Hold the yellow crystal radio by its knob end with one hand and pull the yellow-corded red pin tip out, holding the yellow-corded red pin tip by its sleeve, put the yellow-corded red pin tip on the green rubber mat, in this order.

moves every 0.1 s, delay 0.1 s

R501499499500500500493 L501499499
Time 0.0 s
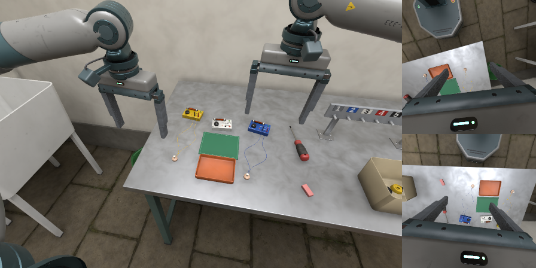C544 R549582353500600500404500529128e618524304 L458594351500600500404500529128e377539333

R500500500500502501500 L501500501499498500500
R498502503499504501481 L502501505498496500500
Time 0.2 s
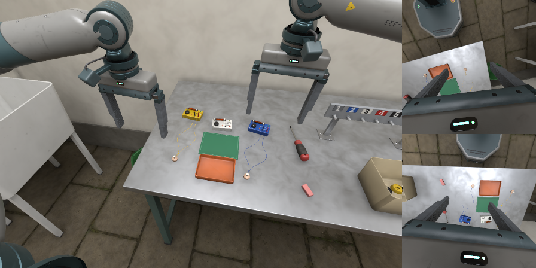C544 R549582353500600500404500529121e618525304 L459594351500600500404500528128e377539333

R495505507497508502500 L503504512496491500500
R491508513495513504480 L505506520494486500500
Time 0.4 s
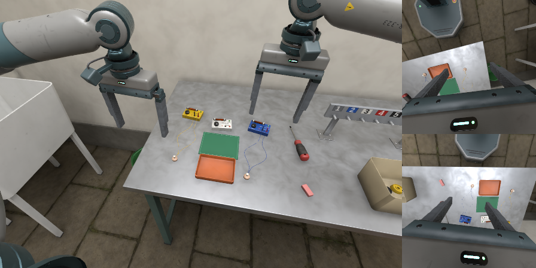C544 R548582354499600498406499533102e617525305 L459594353500600498403501524128e377540334

R488511517493518505500 L506508527492481500500
R487512520492520506479 L507509530491479500500
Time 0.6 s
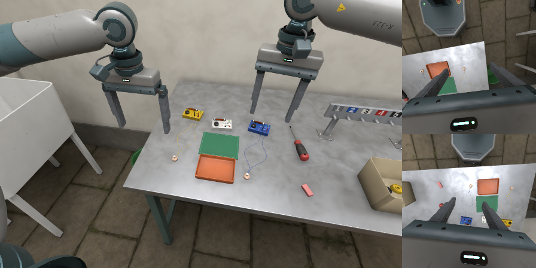C544 R546584357496600495409498542082e614527307 L460596357501600493401502514128e380541336

R486512520492521506500 L507510531491478500500
R486512520493521506480 L507510530491478500500
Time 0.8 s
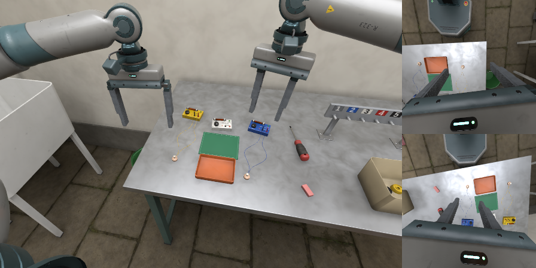C544 R544587361491599490415498553061e611530309 L461598362502599487400502501128e382542338

R486512520493521506500 L508509531492478500500
R486512521493521506485 L508509531492479500500
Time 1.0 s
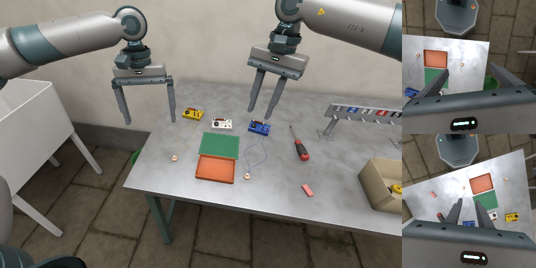C544 R541589364486598487423498564041e608532311 L462600368504598481401502487128e385543340

R486512521493521506500 L509509531492479499500
R486512522493521506500 L508510532492478498500e517506511
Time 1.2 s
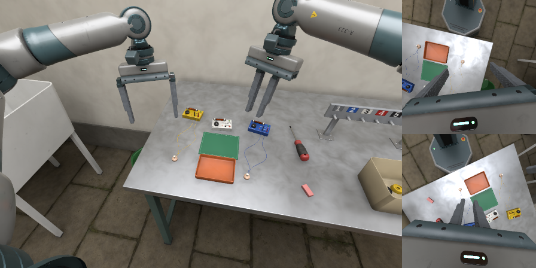C544 R538591368481597484432499573026e605535313 L463601374507597477403501475128e388544342

R485512522494521507500 L509510532492478497500e518506511
R485512523496521508500 L509509532492478496500
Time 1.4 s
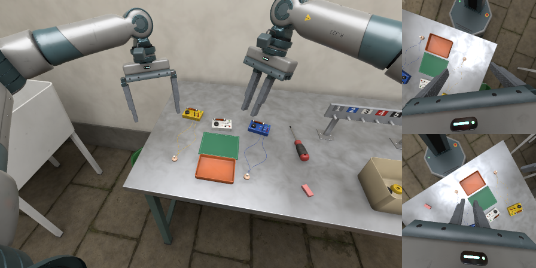C544 R536593372475595483442500581026e602537315 L464604379512595473408501462128e391545343

R484512523497521509500 L510509532493478495500
R485511524498521510497 L510509533493478494500
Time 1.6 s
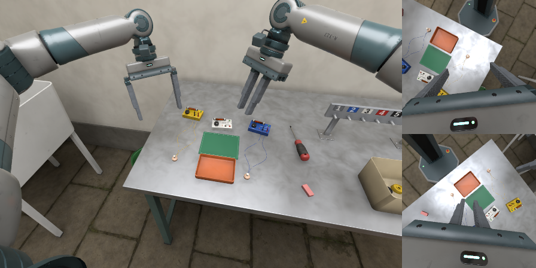C544 R533595376468593484452499588026e601540316 L466605385518594470413501450128e393546345

R485511524498521510497 L511510533493478494500
R485512524498521510500 L511510534493478494500
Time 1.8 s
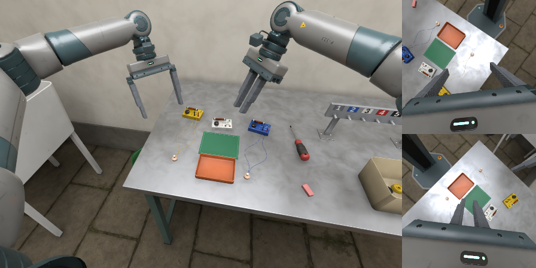C544 R530597381461591487464498593023e600543316 L468606391526591469421501439128e396549346

R485512524498521510500 L510510534494478494500
R485512524498521510500e495516503 L510510534494478494500
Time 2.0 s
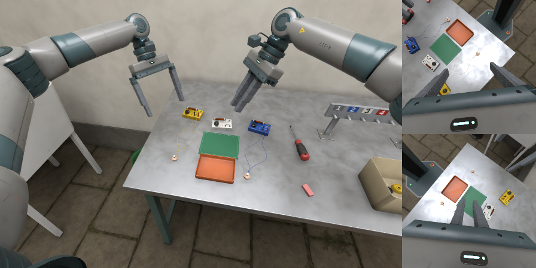C544 R527599385454589490476498597023e599546317 L469608397533589468430501429128e399551348

R485512525498521510500 L510513534494478493500
R485514525498521510500 L511517534495478493500
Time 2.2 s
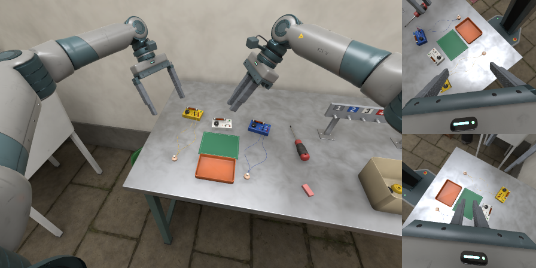C544 R525602390449586495488499599023e599548317 L471610404541586470440500420128e401553349

R486520526500521510500 L510523535496478492500e517517506
R487525526501521510500 L510527535497478492500e517519506
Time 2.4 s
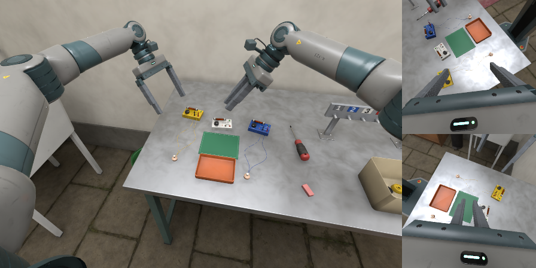C544 R522605394443582501501500600023e598552317 L473614410549583473451500413128e404556350

R487530526503521510500 L510529536498478491500
R487533526503521510500 L510529536498478491500
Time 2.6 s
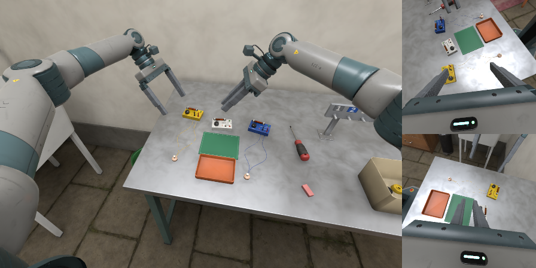C544 R519610399439579509514499599023e599557317 L474620416556580478463501407128e406560351

R487535527504521510500 L509529536498478491500
R487536527504521510500 L509527535498479492500
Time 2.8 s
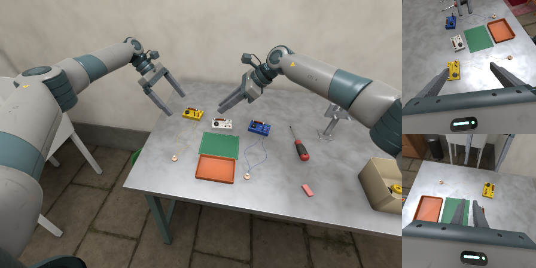C544 R517616404436575518526499597023e600562316 L476625423563576484475501403128e409564351

R488536527504521509500 L508524530498482493500
R489534526504521509500 L506518522499486494500
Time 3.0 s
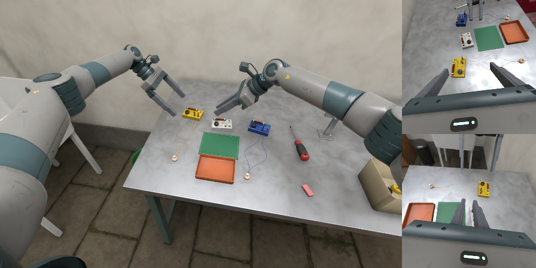C545 R515623409435571527538499593023e599568315 L477630429568573490486500401128e413568352

R491528522504518508500 L504511513500491497500
R493521515503513506500
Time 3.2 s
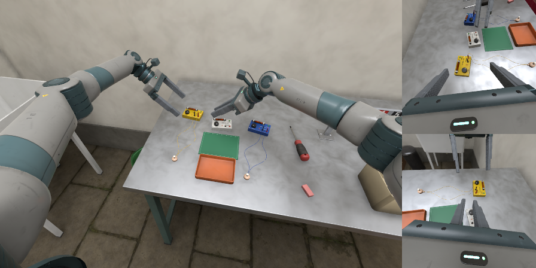C545 R513630414435567538550500586023e598572315 L477633432570571495493499400128e414571352

R495512508502508504500
hold
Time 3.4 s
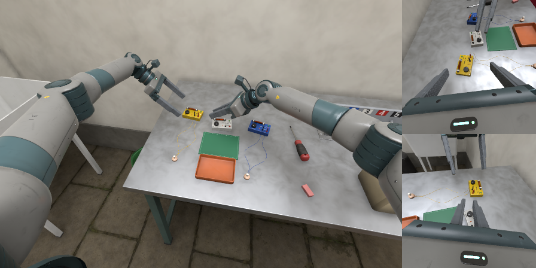C545 R512632416436565540553500585023e597575315 L478633433570571496494500400128e414571352

R500501500
R501499499
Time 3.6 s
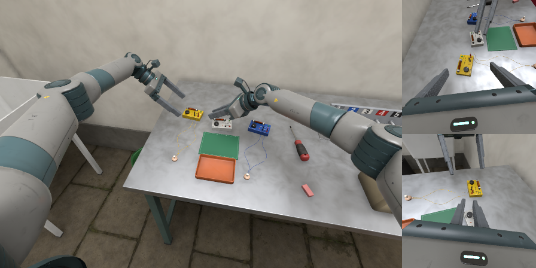C544 R512632416436564541554500584023e597575315 L478633433570571496494500400128e414571352

hold
hold
hold
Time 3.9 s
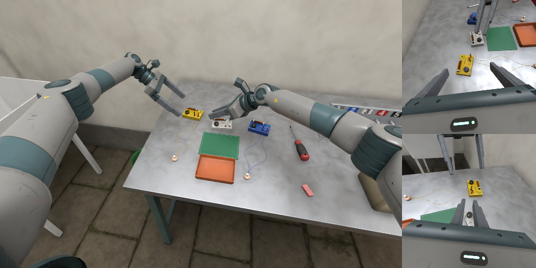C545 R512632416436564542555500584023e597575315 L478633433570571496494500400128e414571352

hold
R501498498 L502496496
R501497497
hold
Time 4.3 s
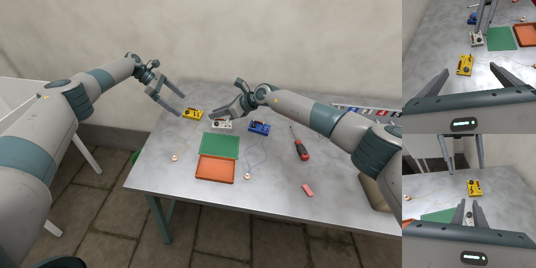C545 R512632416436564541555500584023e597575315 L478633432570571496494500400128e413571352

hold
hold
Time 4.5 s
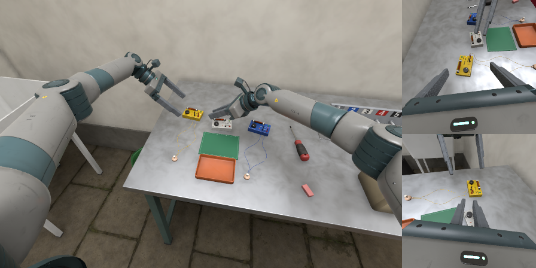C544 R512632416436564542555500584023e598575315 L478632432570571496494500400128e413571352

R499500500 L504502498500500499500
R498502501500501500497 L508507498500501499500
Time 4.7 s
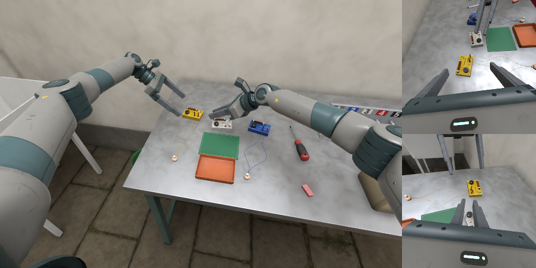C544 R512632416436564542555500584023e598575315 L478633432570571496494500400128e414571352

R496504503 L514515497
R494506505 L518521497500502500500
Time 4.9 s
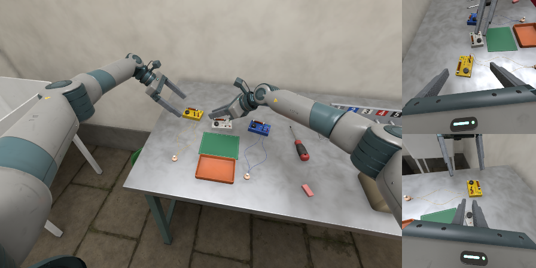C544 R511633417436565542555500583020e596576315 L480635432571570495493500400128e416573353

R492508507501501500500 L518523497
R491509508501502500496 L517521497
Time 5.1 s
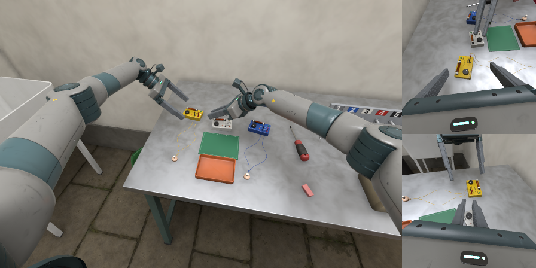C544 R510634418436564542555500583020e594577316 L483639432571570494492500400128e421575353

R492509508 L514519497
R492508507500502500500 L512517496
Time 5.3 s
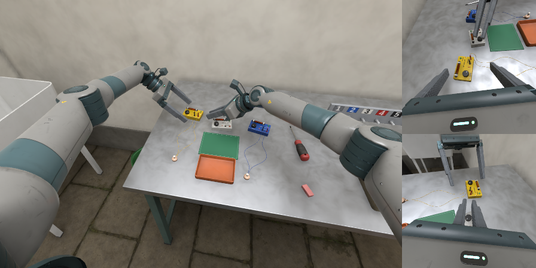C545 R508636420437564543556500583016e591578316 L486643432571570494492500400128e424577353

R494506505 L510512497
R496504503 L507508497
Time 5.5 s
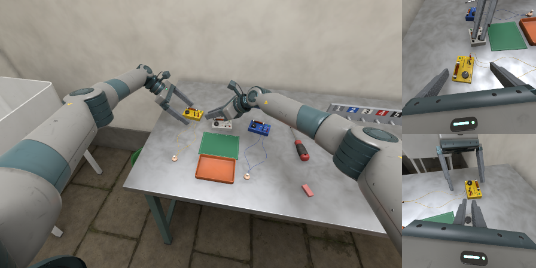C545 R507638421437564543557500582016e588579317 L488646432571570494492500400128e426579353

hold
hold
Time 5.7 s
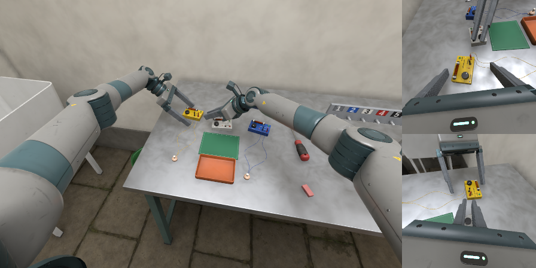C545 R506638422437564543557500582016e587579317 L489647432571571494492500400128e428579353

hold
L501498497500500500460
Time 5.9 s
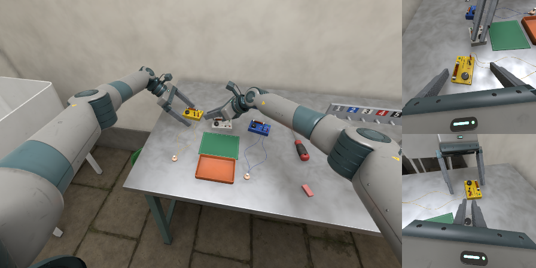C545 R506639422437564544557500582016e587579317 L489647432571571494492500400128e427579353

L501498497500500500460
L501498497500500500460
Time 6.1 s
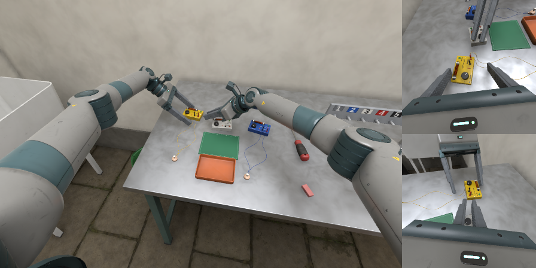C545 R506639422437564544557500582016e587579317 L489647432571570494492500400088e428579354

L500498497501500500460
L500498496501500500474
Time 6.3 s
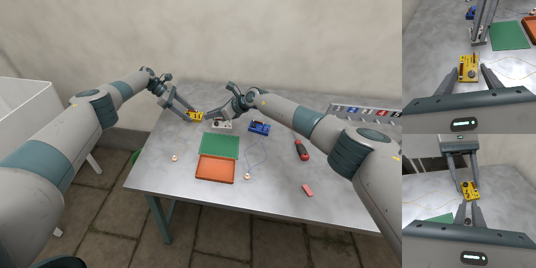C545 R506639422437564544557500582016e587579317 L489647432571570494492500400059e428579354

hold
hold
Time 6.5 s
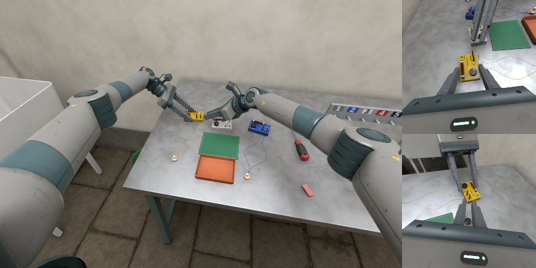C545 R506639422437564544557500582016e587579317 L488647432571570494492500400059e427579353

L501501497
L501503497
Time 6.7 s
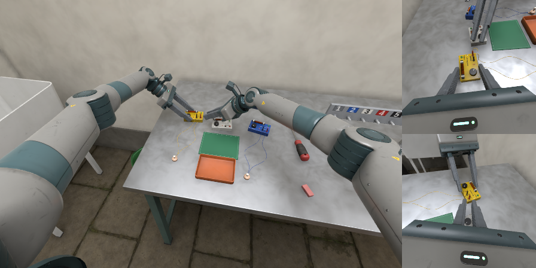C545 R506638422437564544557500582016e587579317 L489647432571570494492500400059e427579353

L501504497500500500500
hold
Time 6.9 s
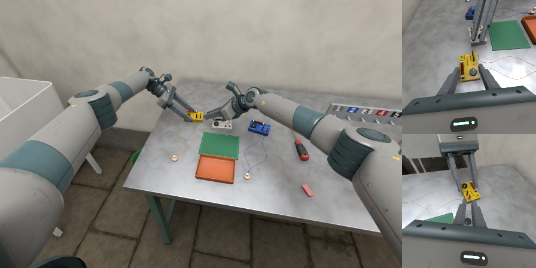C544 R506638422437564544557500582016e587579317 L488647432571570494492500400059e428580354

hold
hold
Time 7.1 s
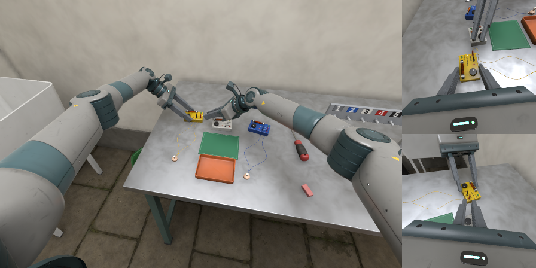C544 R506638422437564544557500582016e587579318 L488647433571570494492500400059e429580354

hold
hold
R499500501
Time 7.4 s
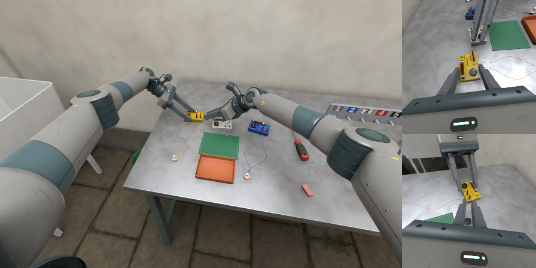C544 R506638422437564544557500582016e586579318 L488647433571570494492500400059e429580354

R496502502
R491504505
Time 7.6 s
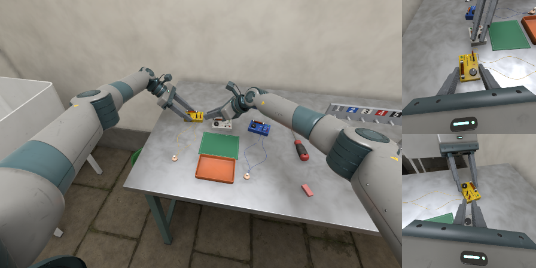C544 R506639423437564544557500582016e585580318 L488647433571570494492500400059e429580354

R488506507501499500500
R487506509
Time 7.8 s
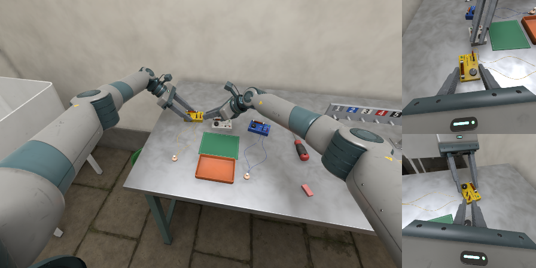C544 R504640424437564544557500582016e582581318 L488647433571570494492500400059e429580354

R487505508
R489503507500500500500
